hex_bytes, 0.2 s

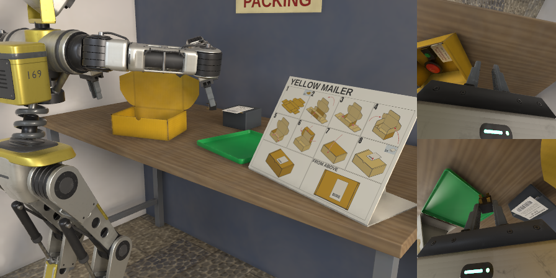R 11 302 1473, 26 96 2, -6 0 100, 27. L -447 299 1605, 15 98 14, -68 0 73, 26. Base. Camera 438, 0 29 96, 100 1 0

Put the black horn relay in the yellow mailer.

91582F7BB78B7FF659CDD800800800800800800C26800800800
